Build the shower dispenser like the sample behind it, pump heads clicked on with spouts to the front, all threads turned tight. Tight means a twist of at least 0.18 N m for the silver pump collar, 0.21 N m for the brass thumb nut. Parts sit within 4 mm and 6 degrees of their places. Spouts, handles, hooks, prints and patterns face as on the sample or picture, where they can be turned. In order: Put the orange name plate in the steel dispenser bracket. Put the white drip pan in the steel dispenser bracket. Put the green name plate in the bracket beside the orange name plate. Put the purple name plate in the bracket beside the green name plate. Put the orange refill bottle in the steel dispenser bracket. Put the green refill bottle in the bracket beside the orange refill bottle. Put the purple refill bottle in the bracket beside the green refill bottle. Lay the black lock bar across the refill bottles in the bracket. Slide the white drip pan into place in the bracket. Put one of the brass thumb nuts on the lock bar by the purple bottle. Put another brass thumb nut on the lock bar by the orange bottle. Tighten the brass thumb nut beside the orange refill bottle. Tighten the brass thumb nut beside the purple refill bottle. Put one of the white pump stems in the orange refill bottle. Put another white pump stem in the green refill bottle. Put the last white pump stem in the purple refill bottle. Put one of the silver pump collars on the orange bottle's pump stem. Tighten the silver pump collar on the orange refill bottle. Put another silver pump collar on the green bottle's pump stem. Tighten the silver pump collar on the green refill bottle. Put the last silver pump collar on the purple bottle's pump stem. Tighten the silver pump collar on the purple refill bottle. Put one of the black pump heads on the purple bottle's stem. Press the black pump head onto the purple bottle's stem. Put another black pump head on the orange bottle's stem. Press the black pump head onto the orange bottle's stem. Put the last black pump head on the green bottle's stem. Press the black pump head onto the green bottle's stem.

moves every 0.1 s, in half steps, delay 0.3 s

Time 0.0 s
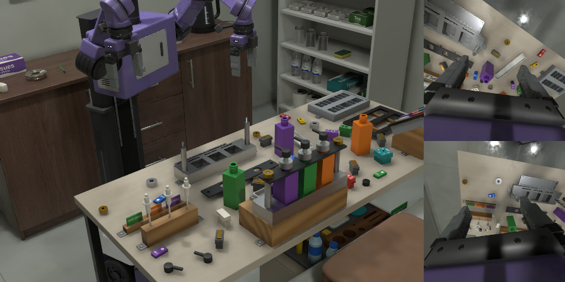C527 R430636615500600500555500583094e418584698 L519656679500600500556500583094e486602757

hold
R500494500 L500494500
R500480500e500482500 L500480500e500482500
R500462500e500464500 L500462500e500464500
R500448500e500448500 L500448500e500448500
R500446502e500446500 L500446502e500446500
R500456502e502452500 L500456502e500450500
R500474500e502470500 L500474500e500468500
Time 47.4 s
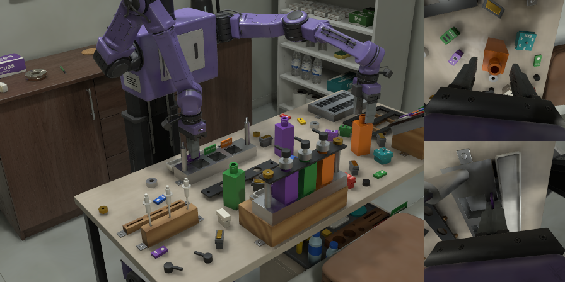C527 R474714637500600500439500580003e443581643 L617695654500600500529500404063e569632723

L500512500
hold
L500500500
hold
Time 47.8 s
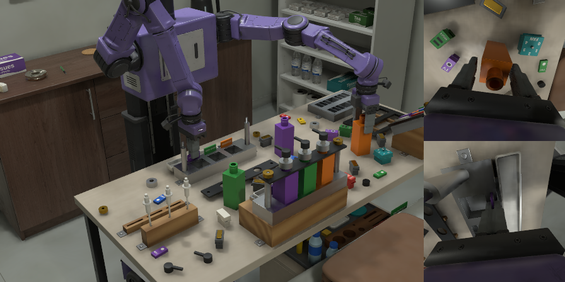C527 R474714637500600500439500580003e443581643 L617703654500600500529500404063e569636722

R498502500500500500540 L500500498500500500460
R498502500500500500540 L500500500500500500460
R500502500500500500527 L500500500500500500460
L500500500500500500490
L500500500500500500490
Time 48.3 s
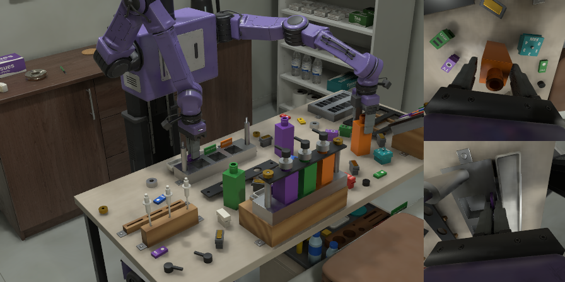C527 R474714637500600500439500580023e443581643 L618703654500600500529500404061e569636722

L498500500500500500490
R498490500 L498488500
R498472500 L498468500
R500448500 L488438500
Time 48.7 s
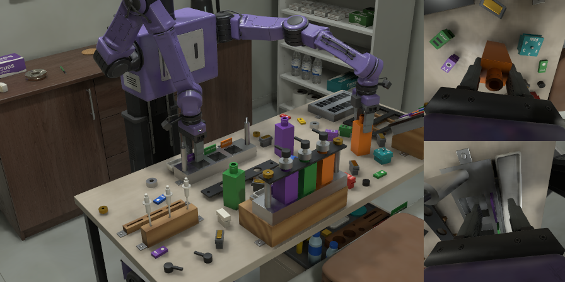C527 R474714637500600500439500580050e444581643 L618703654500600500529500404047e569636722

R500424502 L462410499500496500500e510456534
R495402495500502500500 L431396498500494500500
R483384481500506500500 L407394498500492500500
R470384464500510500500 L393406497500490500500
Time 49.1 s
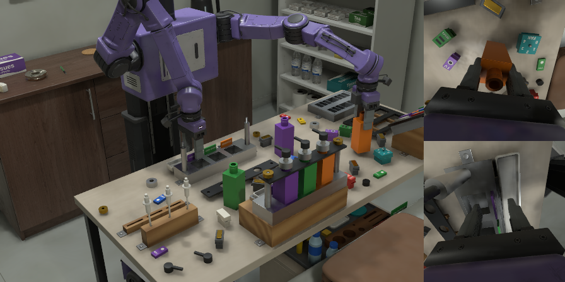C527 R474710636500600500439500580050e440579644 L617699654500600500529500404047e570633723

R455402447502514500500 L391422497502490502500
R446422436502518502500e359514457 L395438496502490502500
R438438424502520502500e327562400 L397446494502490502500
R432450413500522502500e302618367 L394450493500490502500
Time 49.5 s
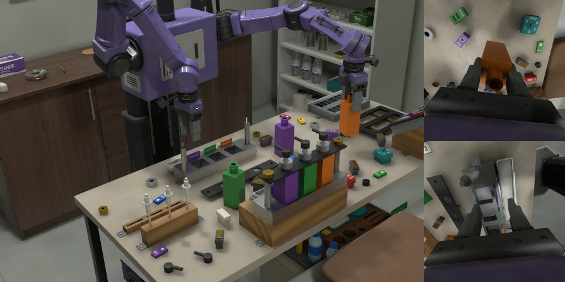C527 R472692634500600499442501581050e421571647 L603681654501600499533499406047e571623732

R424462401500526502500e304666371 L381448493502490502500
R416472392498528502500e327702398 L373450494502488500500
R413478387498532502500 L365452494502488500500
R407488382498532502500 L361458495500488502500
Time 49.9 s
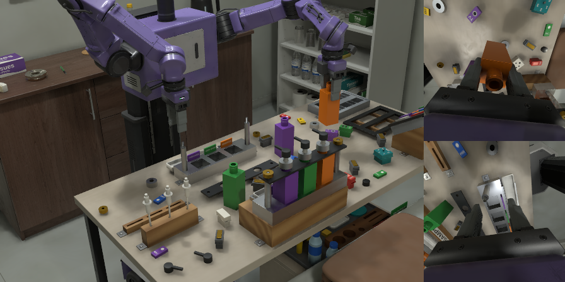C527 R462679622500600501451499587050e392579635 L585671653500600499539499408047e570614736

R407496382498532502500 L357464495500488502500e474456485
R407508384497532504500 L353472494500486502500e470458476
R415518395499528504500 L349480493502486502500e465458467
R433526421499522504500e486572510 L349492493502486502500e460458462
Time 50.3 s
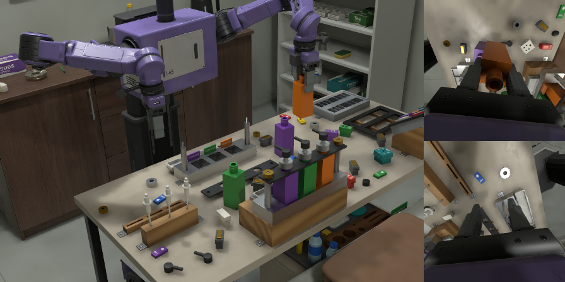C527 R448674603501600501467499594050e365615620 L563662652501600500545499411047e566606736

R455528447500516502500 L351506494500486502500e457464456
R476520473 L355528494500486500500e456474450
L367552496500488500500
L389582496500490502500
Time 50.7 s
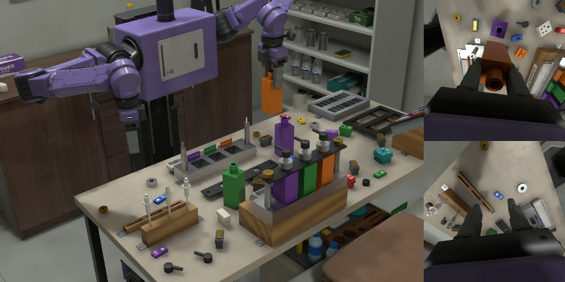C527 R433676585501600501482499598050e359638621 L537658651500600500552500415047e561599731

L418606495500492502500
L452622497e495538446
L478622498e506548454
L494602501
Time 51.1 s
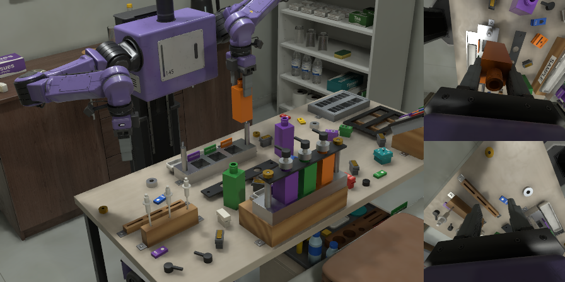C527 R430678582500600500486500599050e358641621 L513666650501600500558499419047e553595722

L500574500
L500540500
hold
hold
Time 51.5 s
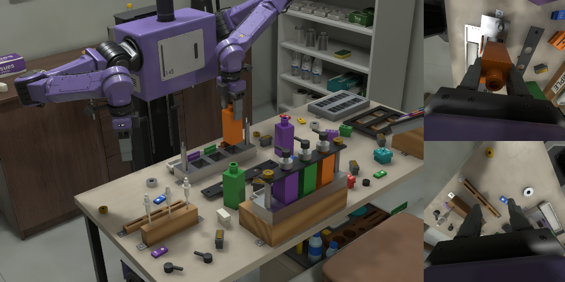C527 R430679581500600500486500599050e358641621 L507686649500600500560500420047e553602713

hold
hold
L502500502
L501502504
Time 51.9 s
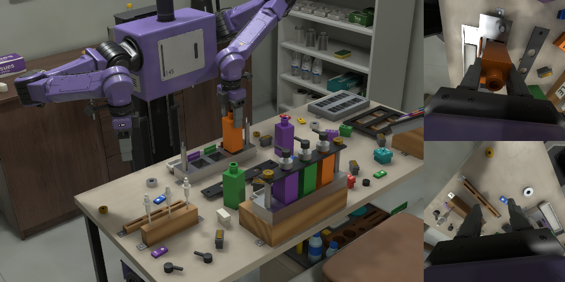C527 R430679582500600500486500599050e358641621 L507691649500600500560500420047e553604712

L501504504
L500508502
L500512500
L500514500
L500514500
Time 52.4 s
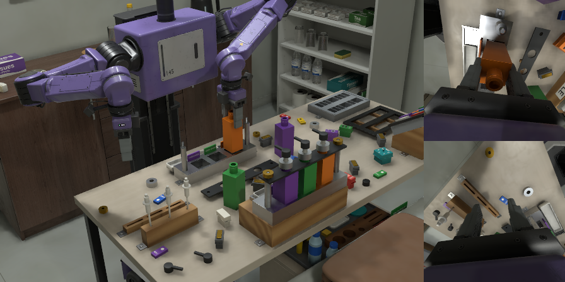C527 R430678582500600500486500599050e358641621 L507692650500600500560500420047e553604712

L500514500
L500514500
L500512500
L500512500
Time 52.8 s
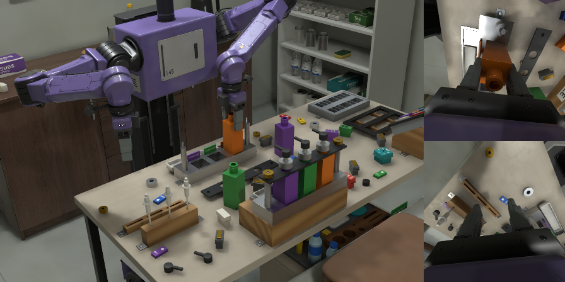C527 R430679581500600500486500599050e358641621 L507694650500600500560500420047e553605711

L500514500
L500514500
L500514500
L500514500
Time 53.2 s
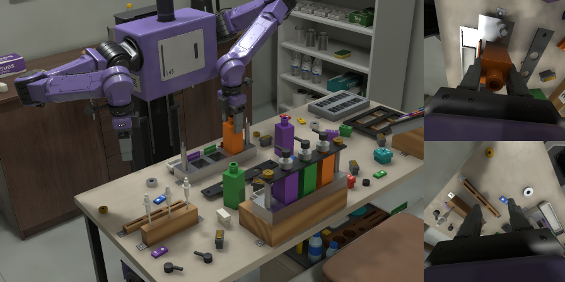C527 R430678582500600500486500599050e358641621 L507697650500600500560500420047e553606711

L500514502
L500514502e505512497
L500512502
L500510500
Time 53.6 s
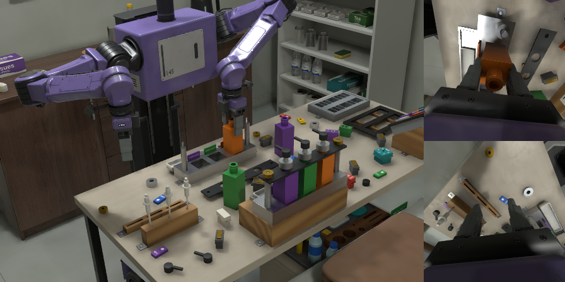C527 R430678582500600500486500599050e358641621 L507699650500600500560500420047e553607710

hold
hold
hold
L500500500
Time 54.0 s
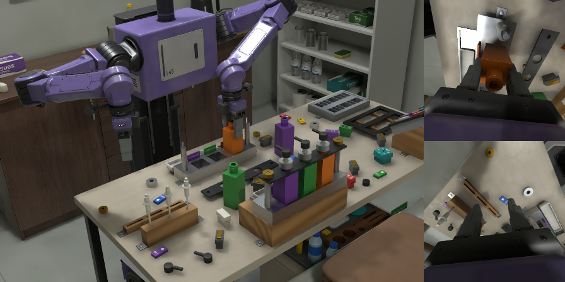C527 R430678582500600500486500599050e358641621 L507701650500600500560500420047e553608709

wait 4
R500500500500500502513 L500500500500500500511
hold
hold
hold
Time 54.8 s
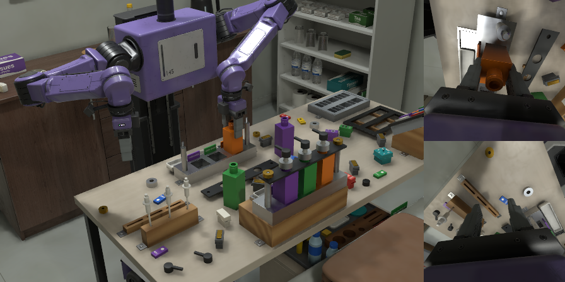C527 R430678582500600500486500599050e358641621 L507701650500600500560500420047e553608709

R510494502500496498500 L500490500
R530484501500490498500 L500474500
R565480501500480500500e537410472 L504452503
R603482502500470500500 L507436507500498500500
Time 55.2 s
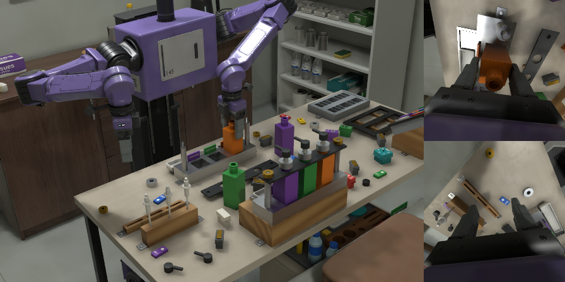C527 R430679581499600500486500599063e358640621 L507701650500600500560500420058e553608709

R635492504500460500500 L527428521500494500500
R654500505500454498500 L553424542500488500500e531466579
R660508504498452498500 L582430565500482500500e546472608
R661512506498452498500 L601440583500478500500e552482629
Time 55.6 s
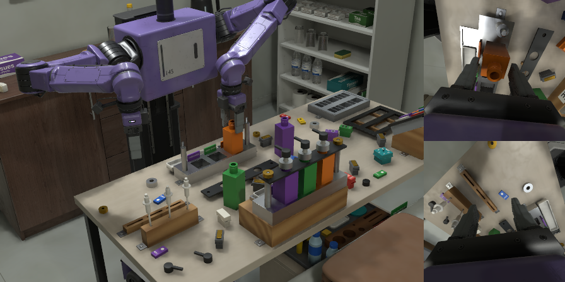C527 R439676581499600500477499597063e364627617 L507694650500600500560500420058e553605712

R661516508500452498500 L609454593500476500500e548492639
R659522508500452498500 L613464595502476500500e541506644
R654526505501454496500 L615472598502474500500e533520644
R648532504501456496500 L617480598502474500500e525532645
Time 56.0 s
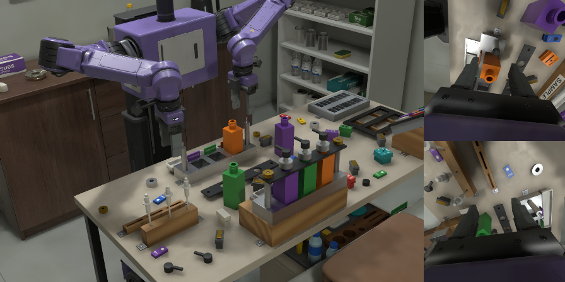C527 R466677582499600500451499587063e388610609 L519682659500600499567499426058e560599728

R625536504499462496500 L619484598502474500500e517544641
R595538505498470498500 L618488600502474500500e508558636
R558530504498482498500 L618492600502474498500e502570626
R526518501 L616496600502474498500e495582617
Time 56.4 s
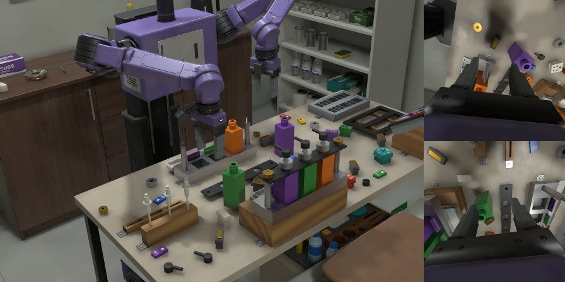C527 R492681583499600501429499570063e414610606 L539676676500600499578499437058e566602754

L617498598502474498500e490592604
L617502598502474498500e483600593
L615508598502474498500e483610572
L613514595504476499500
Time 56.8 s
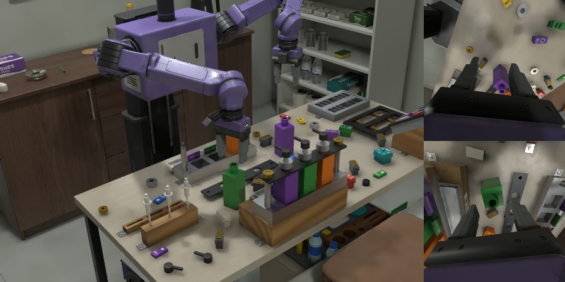C527 R505686584499600500420499560063e427614606 L560674693500600499587500450058e567614778

L597520582504478499500
R500500500 L574524562502484498500
L546522539502488498500
hold
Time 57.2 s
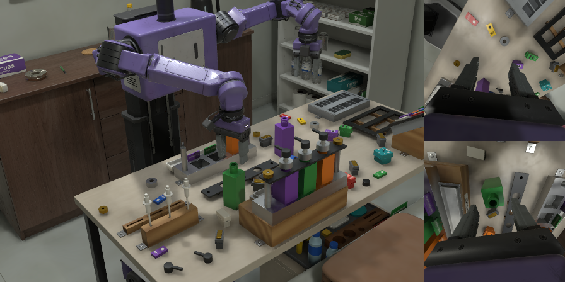C527 R505686583500600500420500560063e426614606 L580675710499600498593500464058e564633792

hold
hold
hold
R500520500
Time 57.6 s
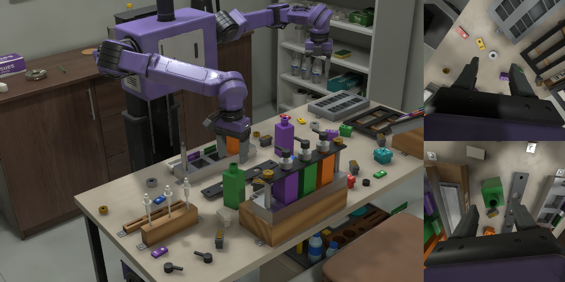C527 R505686584500600500420500560063e426614606 L590678718500600499596500471058e562640796

R500540498
R500562498500502500500
R500568498e508534491
R500566500 L500500500
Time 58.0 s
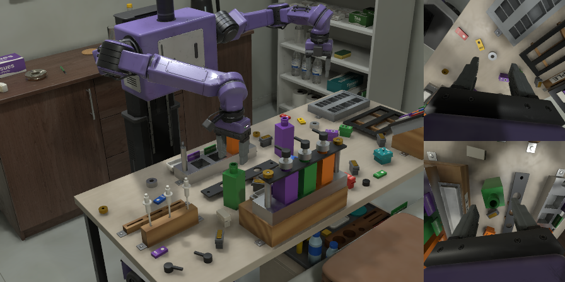C527 R505688583500600500420500560063e427614606 L590679718500600500596500472058e562640796

R498558500
R498536500
hold
R500504500
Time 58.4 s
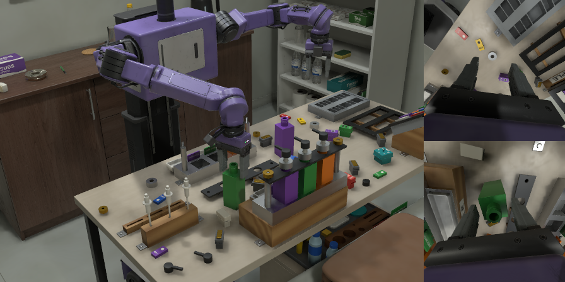C527 R506699583500600500420500560063e428620605 L590679718500600500596500472058e562640796

hold
hold
R500500500500500500460
R500500500500500500460
R500500500500500500460
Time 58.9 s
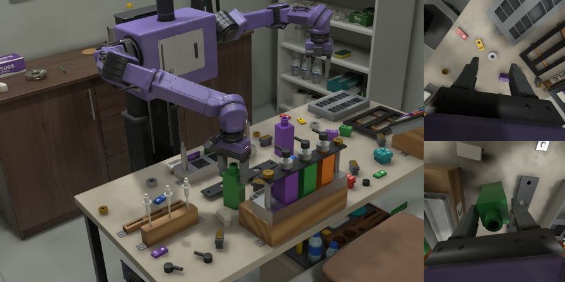C527 R505703583500600500420500560063e429622604 L590679718500600500596500472058e562640796

R500500500500500500490
R500486500500500500490
R500464500500500500490
R499434508
R493408525500502500500
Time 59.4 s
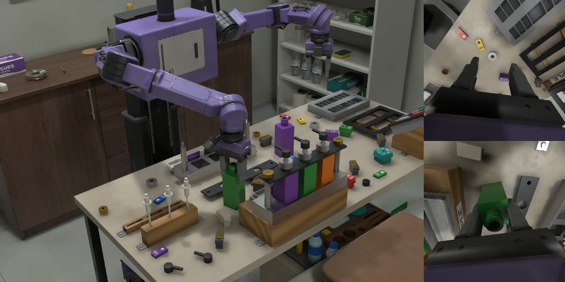C527 R505703583500600500420500560047e429622604 L590679718500600500596500472058e562640796

R488402555500508500500e467444512
R480414590500514500500e461440515
R474440621502518500500e460442517
R469464641502520502500e466446518
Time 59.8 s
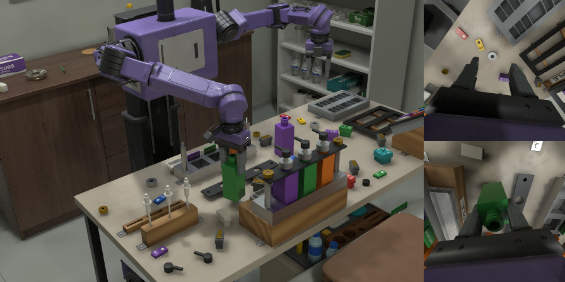C527 R505694584500600500420500561047e427617605 L590679718500600500596500472058e562640796

R467488651502520502500
R467506653502520502500
R467522649502520500500
R467536640502520500500e511472518
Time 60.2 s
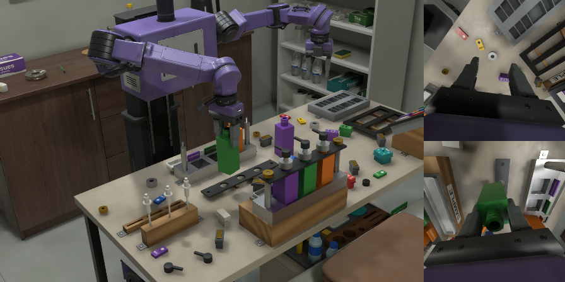C527 R501681603501600499427501568047e420606608 L590679718500600500596500472058e562640796

R471544617502516500500
R481546584502512500500
R489538549
hold
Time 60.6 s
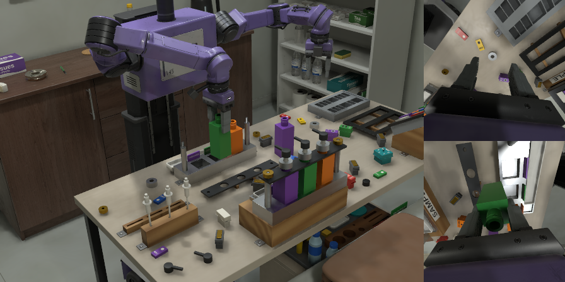C527 R496684628500600499435501576047e419599612 L590679718500600500596500472058e562640796

hold
hold
hold
R500502500
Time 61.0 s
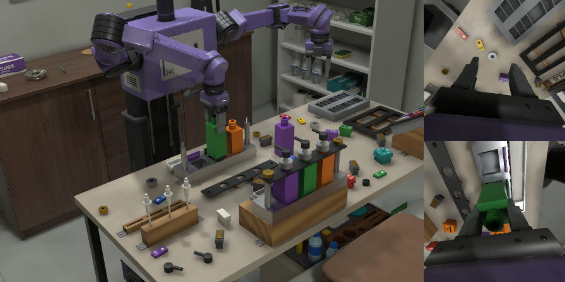C527 R493691639500600500439500580047e423598613 L590679718500600500596500472058e562640796

R500504500
R500508500
R498510500
R498512500
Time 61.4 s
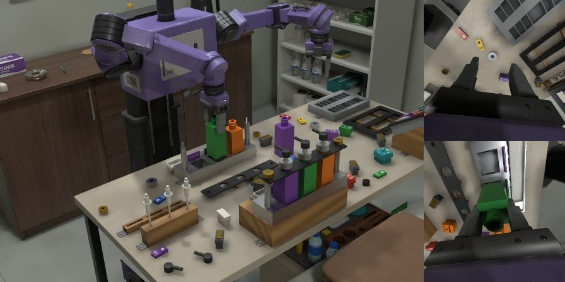C527 R493691639500600500439500580047e423598613 L590679718500600500596500472058e562640796

R498514500
R500514500
R500514500
R500514500
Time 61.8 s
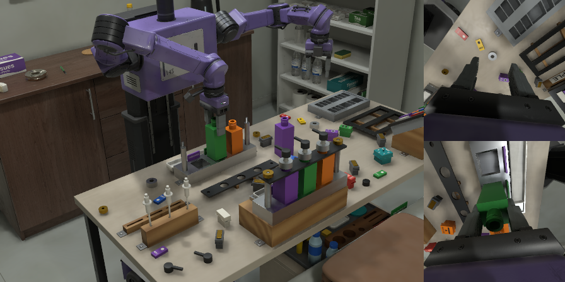C527 R493693639500600500439500580047e424599613 L590679718500600500596500472058e562640796

R500512500
R500512500
R500512500
R500514500
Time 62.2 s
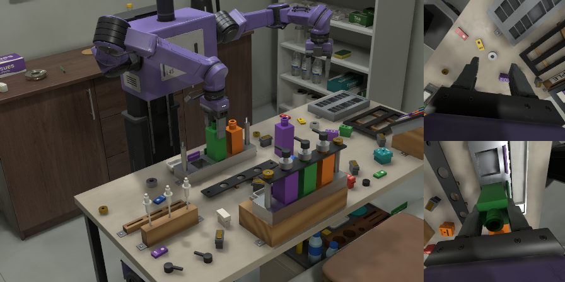C527 R493695639500600500439500580047e425600613 L590679718500600500596500472058e562640796

R500514500
R500514500
R498512500e501512494
R498512500
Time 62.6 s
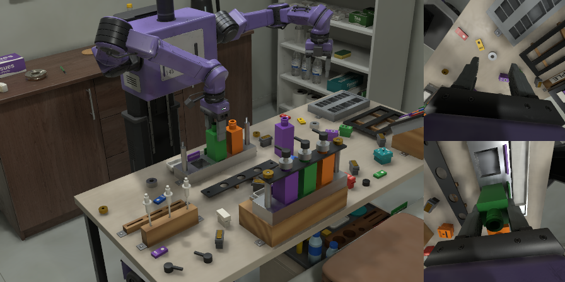C527 R493698639500600500439500580047e426600613 L590679718500600500596500472058e562640796

R498512500
R500510500
hold
R500502500
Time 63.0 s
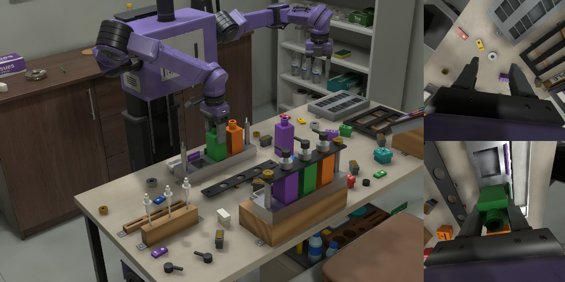C527 R493700639500600500440500580047e426602612 L590679718500600500596500472058e562640796

hold
hold
R500502500500500500511 L500500500500500500505
hold
hold
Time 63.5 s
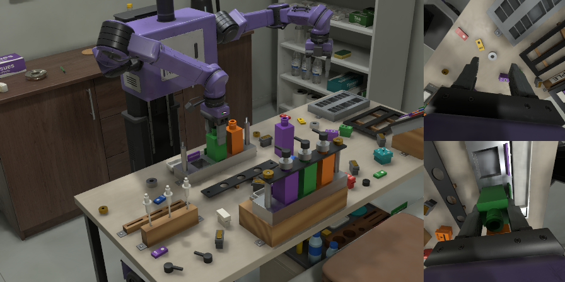C527 R493701639500600500440500580047e427603612 L590679718500600500596500472058e562640796

hold
R500490500 L494494491500504500500
R498470500 L484484475500510500500
R500450500 L467480445500520500500
R498436500 L446482413500530500500
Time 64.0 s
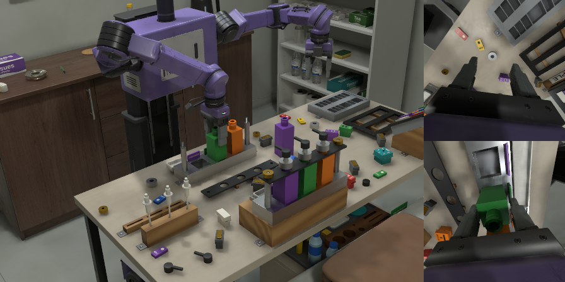C527 R493701639500600500440500580058e427603612 L590679718500600500596500472063e562640796

R493434495500502500500 L430492390500538500500
R481436482500504500500e453480504 L423500376500544500500
R460444462500510500500e427490497 L420506370498546500500
R432448437500516500500e396500494 L418510368498548502500
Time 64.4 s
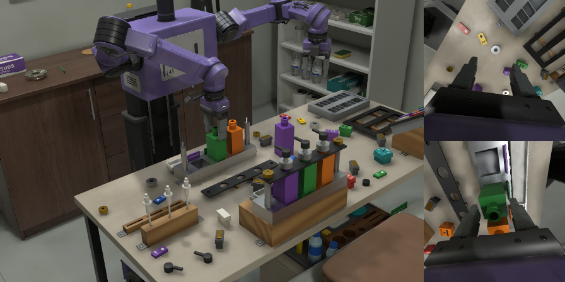C527 R493694640500600500439500580058e424599613 L585676711500600500593500462063e565632791

R409456417500522500500e371510495 L416514367498546502500
R395464404500524500500e358522499 L416518369498546502500
R390472401500526502500e359536505 L417524371498546500500
R388478399500526502500e364550512 L423530376498544500500
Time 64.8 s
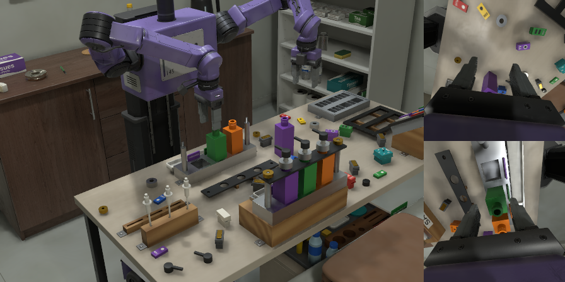C527 R487684634500600500444500583058e412597613 L572677689500600501579500439063e569614772

R388482399500526502500e371564518 L435536395498538502500
R388484399500526502500e379586517 L453536423498528502500
R388488399500526502500e392614515 L470530452496516501500
R386492398500526502500e408638516 L486516477496508499500
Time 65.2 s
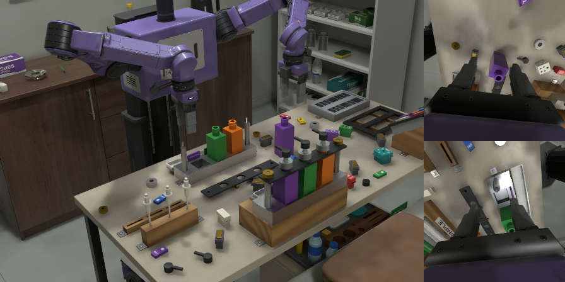C527 R469678617501600500457500590058e387602614 L558681667500600501560501420063e569607747

R386500398499526504500e425634521
R390506401499526504500
R406514414499522504500
R430518437499518504500
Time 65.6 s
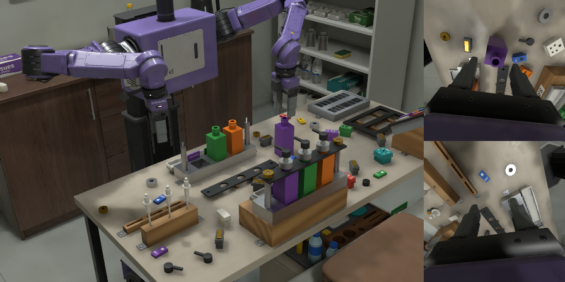C527 R450675599502600501471500596058e367621616 L551686656500600500549500413063e568609735

R456518460
R479512480
hold
R498502500
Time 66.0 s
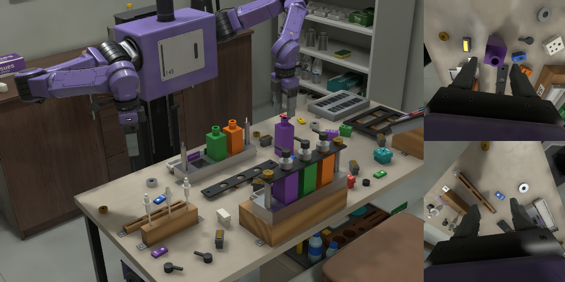C527 R433677584501600501484499599058e359638621 L551686656500600500548500412063e568609736

hold
hold
L502520500500502500500
L504542501500506500500
L504564501e510532488
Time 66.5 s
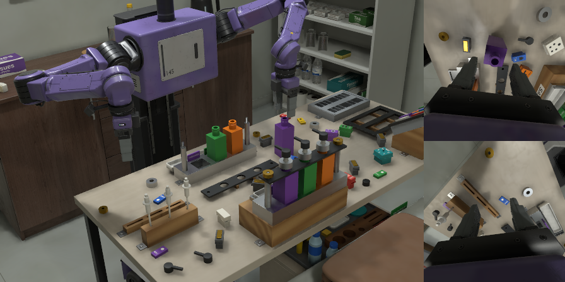C527 R430678582500600500486500599058e358640621 L551686656500600500548500412063e568609736

L502572500e511536486
L500568500e509534485
R500500500 L500560500
L500538500
